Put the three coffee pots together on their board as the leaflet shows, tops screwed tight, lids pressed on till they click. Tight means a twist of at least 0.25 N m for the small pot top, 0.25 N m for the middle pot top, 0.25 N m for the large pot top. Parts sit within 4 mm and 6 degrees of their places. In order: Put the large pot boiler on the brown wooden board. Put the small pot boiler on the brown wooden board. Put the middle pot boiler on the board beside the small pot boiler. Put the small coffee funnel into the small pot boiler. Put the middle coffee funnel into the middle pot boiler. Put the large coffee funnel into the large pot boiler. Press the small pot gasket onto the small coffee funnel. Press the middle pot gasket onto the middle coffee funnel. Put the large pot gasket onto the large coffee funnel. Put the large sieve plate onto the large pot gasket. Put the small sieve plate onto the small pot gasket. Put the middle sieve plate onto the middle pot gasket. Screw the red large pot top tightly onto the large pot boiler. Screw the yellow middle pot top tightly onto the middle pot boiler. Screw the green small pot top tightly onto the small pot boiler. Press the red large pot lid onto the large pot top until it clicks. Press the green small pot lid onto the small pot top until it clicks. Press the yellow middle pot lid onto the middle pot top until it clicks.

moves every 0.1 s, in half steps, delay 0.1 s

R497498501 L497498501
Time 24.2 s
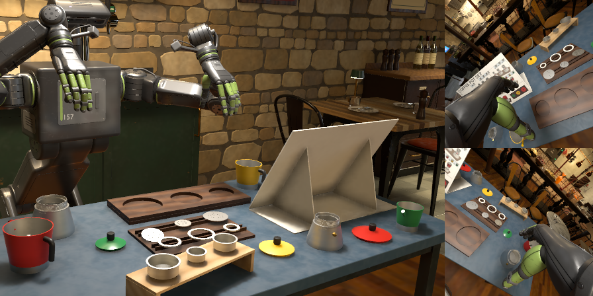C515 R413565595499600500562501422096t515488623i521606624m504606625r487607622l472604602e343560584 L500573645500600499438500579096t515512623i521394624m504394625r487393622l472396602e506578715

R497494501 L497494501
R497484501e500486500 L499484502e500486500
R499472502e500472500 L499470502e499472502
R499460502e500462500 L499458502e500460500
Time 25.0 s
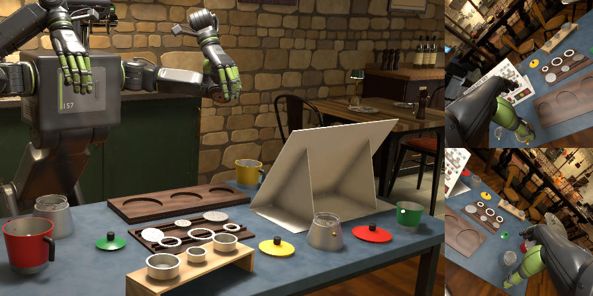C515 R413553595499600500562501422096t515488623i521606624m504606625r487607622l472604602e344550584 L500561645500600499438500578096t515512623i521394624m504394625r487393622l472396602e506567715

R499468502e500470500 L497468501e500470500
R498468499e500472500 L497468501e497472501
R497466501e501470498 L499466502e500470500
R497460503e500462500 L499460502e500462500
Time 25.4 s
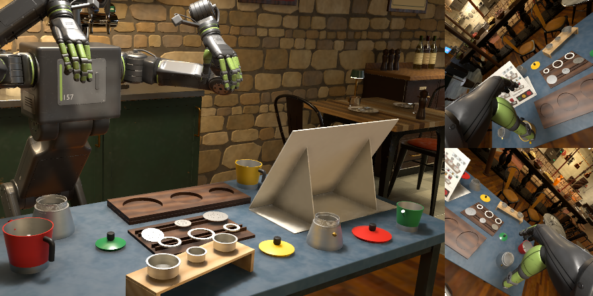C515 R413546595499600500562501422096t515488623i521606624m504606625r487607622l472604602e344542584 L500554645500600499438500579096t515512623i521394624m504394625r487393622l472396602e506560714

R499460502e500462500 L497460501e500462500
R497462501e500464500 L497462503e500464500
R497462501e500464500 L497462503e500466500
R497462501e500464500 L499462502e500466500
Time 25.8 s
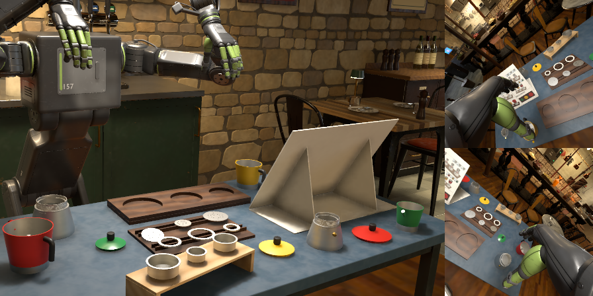C515 R413537595499600500562501422096t515488623i521606624m504606625r487607622l472604602e344532584 L500545645500600499438500579096t515512623i521394624m504394625r487393622l472396602e506550715

R499462502e500466500 L499462502e498466499
R499466504e500468500 L497466501e500468500
R497472503e501472498 L497470501e500472500
R497480501e497478497 L497478503e500476504
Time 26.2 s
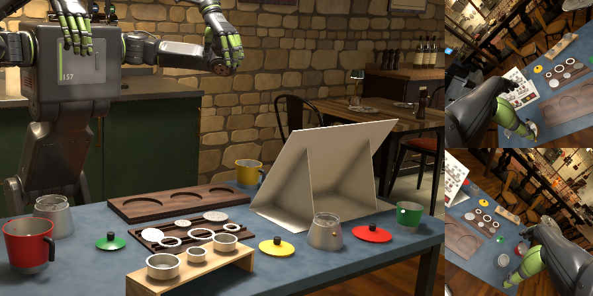C515 R413530595499600500562501422096t515488623i521606624m504606625r487607622l472604602e344525584 L500538645500600499438500579096t515512623i521394624m504394625r487393622l472396602e506543715

hold
hold
hold
R497494503
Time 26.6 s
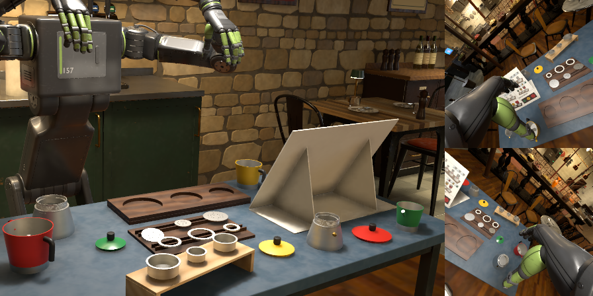C515 R413529594499600500562501422096t515488623i521606624m504606625r487607622l472604602e343524584 L500537645500600499438500579096t515512623i521394624m504394625r487393622l472396602e506542715

hold
hold
R499498504
R503502508505498498500
R506504513510498497500e496500500
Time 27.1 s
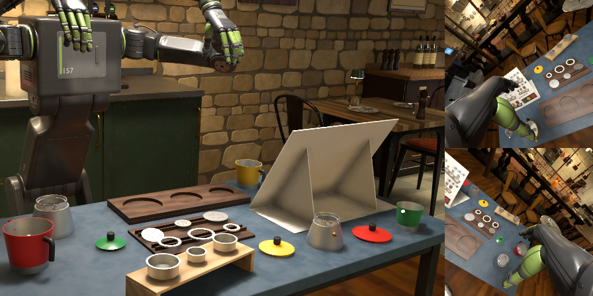C515 R413529595499600500562501422096t515488623i521606624m504606625r487607622l472604602e343524584 L500537645500600499438500579096t515512623i521394624m504394625r487393622l472396602e506542715

R507506520512496496500e491496501
R511508528517496494500e489498500
R514512536524496492500e489498500
R516514541529496492500e487500499
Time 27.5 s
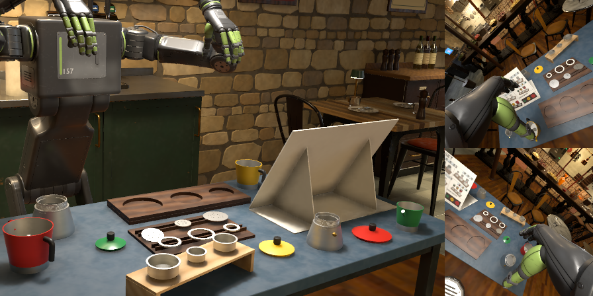C515 R416531599502599510564506424096t515488623i521606624m504606625r487607622l472604602e342523584 L500537645500600499438500579096t515512623i521394624m504394625r487393622l472396602e506542715

R516510547536498490500e485498500
R515508555542500491500e480496501
R515504562549502489500e482498502
R514498568556504490500e480500501
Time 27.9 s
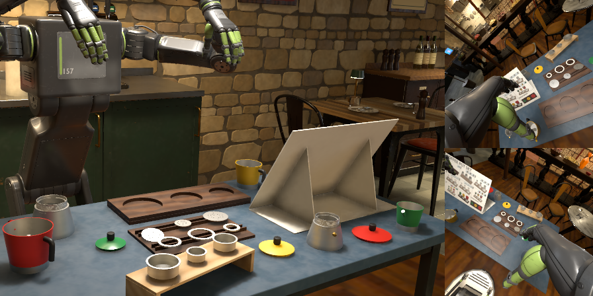C515 R420534612509591540567525430096t515488623i521606624m504606625r487607622l472604602e338522584 L500537645500600499438500579096t515512623i521394624m504394625r487393622l472396602e506542715

R513490570563508493500e482500502
R514478568569514493500e478500502
R514466563577520496500e473500502
R515454555582524498500e473496504
